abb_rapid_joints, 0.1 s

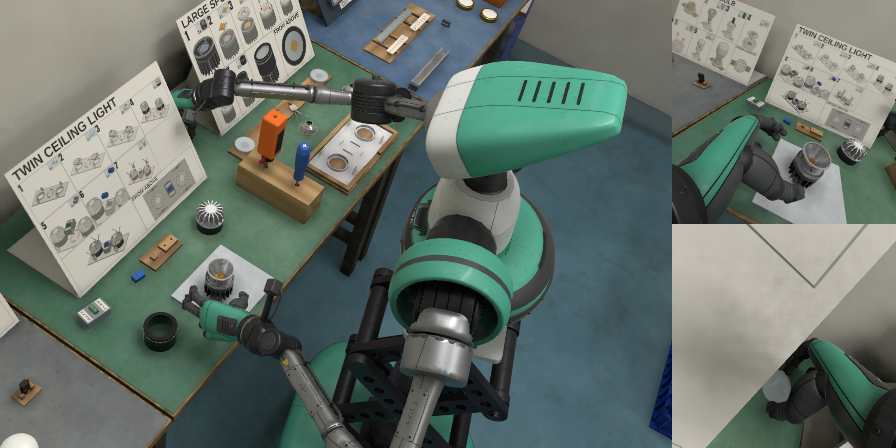R joints 62 29 -54 51 35 -52 36, 701 -292 17, 3 0 -100, 97 -23 2, 47, tips 15 9 124, 24 72 126, 6 71 125, -10 41 61, -21 40 55. L joints -5 68 -26 130 3 -25 119, 431 147 82, 28 -77 -58, -94 -34 -1, 80, tips 15 1 124, 24 -94 126, 7 -94 125, -10 -40 66, -21 -39 59. Torso joints 270. Base. Camera 208 972 1384, 3 -64 -77, -95 -26 18
T_ROB_R: MoveAbsJ [61.8,28.9,-53.8,51.4,35.1,-51.6,36.5], vmax, fine, tool0;
T_ROB_R: g_MoveTo 47.4;
T_ROB_R: Set_thumb [15.2,9.2,124.1];
T_ROB_R: Set_index [24.1,71.9,125.6];
T_ROB_R: Set_middle [6.5,71.3,124.8];
T_ROB_R: Set_ring [-9.6,41.2,60.8];
T_ROB_R: Set_little [-21.4,40.0,54.8];
T_ROB_L: MoveAbsJ [-4.9,67.6,-25.7,129.6,3.0,-24.5,119.0], vmax, fine, tool0;
T_ROB_L: g_MoveTo 79.9;
T_ROB_L: Set_thumb [14.8,1.0,124.3];
T_ROB_L: Set_index [23.8,-93.9,125.5];
T_ROB_L: Set_middle [6.8,-93.8,125.3];
T_ROB_L: Set_ring [-9.7,-39.9,65.6];
T_ROB_L: Set_little [-21.1,-39.2,59.1];
Set_torso [269.8];
Set_base [0.0,0.0,0.0];

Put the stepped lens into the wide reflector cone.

T_ROB_R: MoveAbsJ [62.0,29.1,-53.7,51.9,35.1,-52.1,36.5], vmax, fine, tool0;
T_ROB_R: g_MoveTo 30.3;
T_ROB_R: Set_thumb [15.6,14.2,124.1];
T_ROB_R: Set_index [23.1,68.3,124.6];
T_ROB_R: Set_middle [6.5,69.8,124.4];
T_ROB_R: Set_ring [-9.6,41.3,60.8];
T_ROB_R: Set_little [-21.1,40.0,54.6];
T_ROB_L: Set_thumb [14.8,0.9,124.3];
T_ROB_L: Set_index [23.7,-94.1,125.5];
T_ROB_L: Set_middle [6.7,-94.0,125.3];
T_ROB_L: Set_ring [-9.7,-40.1,65.1];
T_ROB_L: Set_little [-20.9,-39.2,58.9];
Set_base [0.0,-0.1,0.0];
